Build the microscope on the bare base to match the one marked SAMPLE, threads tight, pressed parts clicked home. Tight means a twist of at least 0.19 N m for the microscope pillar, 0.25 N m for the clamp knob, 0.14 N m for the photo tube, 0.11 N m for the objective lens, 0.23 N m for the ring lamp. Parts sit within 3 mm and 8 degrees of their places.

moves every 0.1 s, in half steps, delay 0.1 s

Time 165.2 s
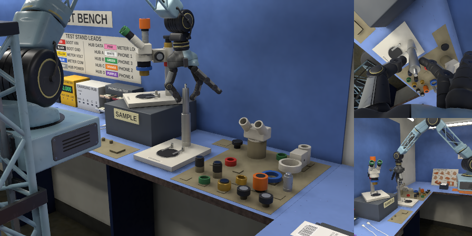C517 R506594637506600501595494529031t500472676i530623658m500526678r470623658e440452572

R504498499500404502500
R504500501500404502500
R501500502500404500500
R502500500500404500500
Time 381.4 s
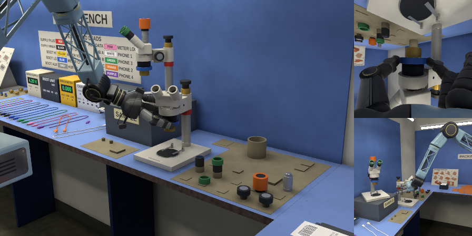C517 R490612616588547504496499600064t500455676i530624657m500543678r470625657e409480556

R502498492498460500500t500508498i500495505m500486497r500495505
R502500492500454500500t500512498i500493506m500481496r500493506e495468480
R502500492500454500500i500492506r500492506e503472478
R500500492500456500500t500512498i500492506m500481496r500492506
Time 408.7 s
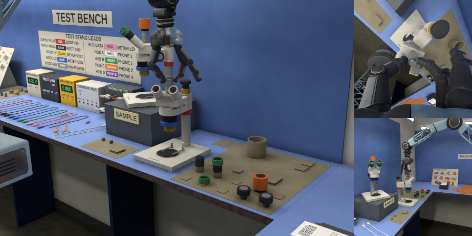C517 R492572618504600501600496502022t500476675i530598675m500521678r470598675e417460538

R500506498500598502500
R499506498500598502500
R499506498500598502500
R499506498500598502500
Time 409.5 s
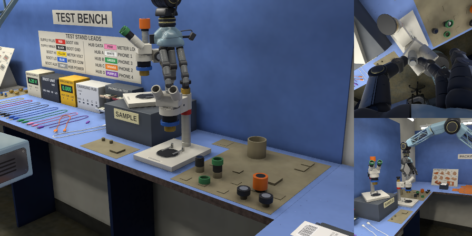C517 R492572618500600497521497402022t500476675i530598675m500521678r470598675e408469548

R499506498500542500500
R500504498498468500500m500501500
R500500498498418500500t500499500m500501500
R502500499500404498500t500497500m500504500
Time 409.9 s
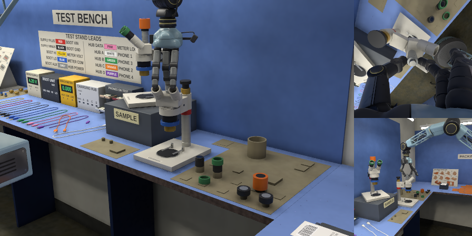C517 R491573618499600497494497400026t500474675i530598675m500522678r470598675e407471550

R499500498500402498500t500496500m500504500
R499498498500402498500
R500498500499402498500i500510494m500503500r500510494
R502498500499402498500t500499500i500515491r500515491e516482479
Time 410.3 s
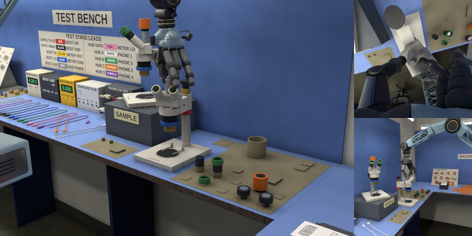C517 R492573618502600497559497419033t500470676i530598675m500526678r470598675e410466545

R500500500498402500500i500515490r500515490
R498500500500404500500i500514490r500514490
R500500498500404500500i500512491r500512491
R500498498500406498500i500510492r500510492
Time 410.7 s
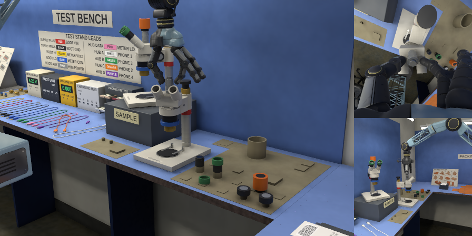C517 R492573618504600499597496476035t500469676i530614665m500528678r470614665e415462540

R502498500500406498500
R500498500499408498500i500503497r500503497
R500502498498408500500
R500500500498406500500
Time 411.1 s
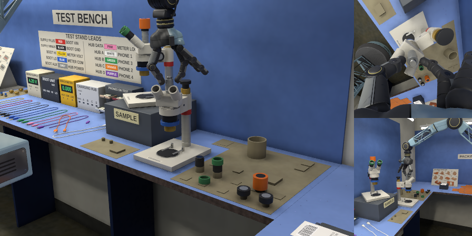C517 R492573618504600502591495542035t500469676i530624658m500528678r470624658e420459535

R502500500500406500500
R502498500500408500500
R500500500500408500500
R500500502500406498500
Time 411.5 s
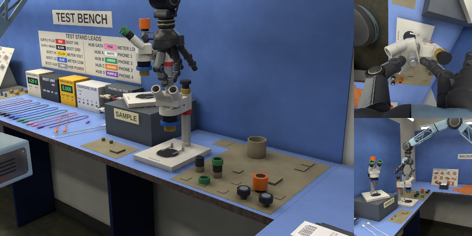C517 R492573618502600504545496589035t500469676i530624657m500528678r470624657e427458530

R500500500500406498500
R500500500498408500500e529504485
R500500500498408500500
R500502502498406500500
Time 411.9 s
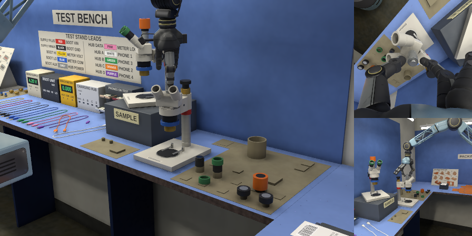C517 R492573618499600504472495596035t500469676i530624657m500528678r470624657e436458525

R500500500500406500500
R500498500500406500500
R500498500500404498500
R498500500499402498500
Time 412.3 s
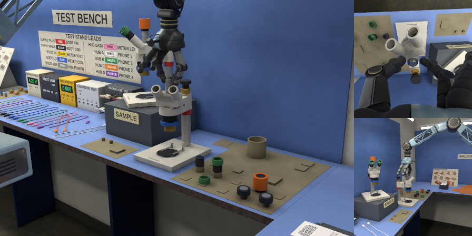C517 R492573618496600503424495564035t500469676i530624657m500528678r470624657e441459523

R498502500498404500500
R500502500498404500500t500502500m500497500
R500500500500404500500t500504500m500495500
R500498500500402498500m500495500
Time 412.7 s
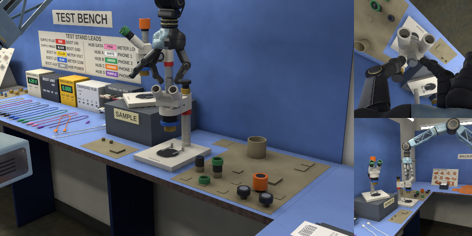C517 R491574618495600500400495500035t500470676i530624657m500528678r470624657e447462520

R498500500500402498500t500504500m500495500
R498502500499402498500t500504500
R498500500498446500500t500501500m500498499
R498500500500520502500t500508497i500496504m500487495r500496504
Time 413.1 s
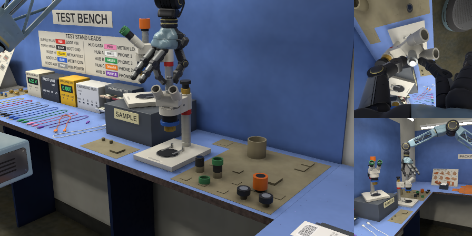C517 R491573618497600497428496430026t500473676i530624657m500522678r470624657e454465518

R500500502501576502500t500515494i500493506m500477490r500493506
R500500500502596500500t500519492i500493506m500472487r500493506
R500498500500598500500i500492506m500473488r500492506
R500498500500598502500t500519493i500492506r500492506
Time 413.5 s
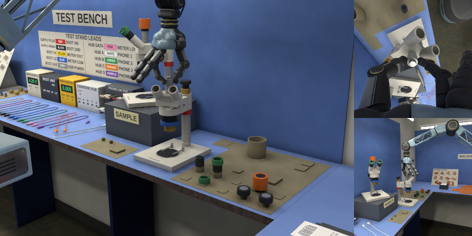C517 R491574618495600499406495465022t500475675i530619662m500520677r470619662e451464519

R502498499501598502500i500492506r500492506e466486514
R502498499502598500500i500492505r500492505
R500498498502598500500i500492505r500492505
R500498498500598502500i500492505m500473488r500492505
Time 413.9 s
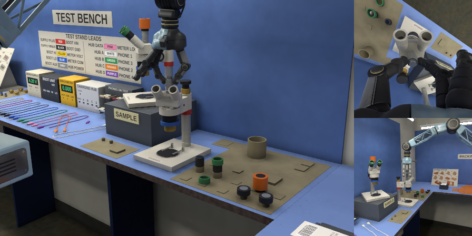C517 R491574618495600502406495534021t500475675i530610668m500520677r470610668e444461522

R500498498500596502500i500492505r500492505
R500498500500594500500
R499498498502594500500
R500498498502594500500
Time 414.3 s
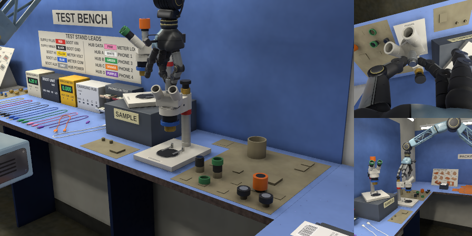C517 R492574618498600504449495586021t500475675i530601674m500520677r470601674e437459524

R500498498501594502500
R499498498500592502500
R499498498500592502500
R499498498500594500500
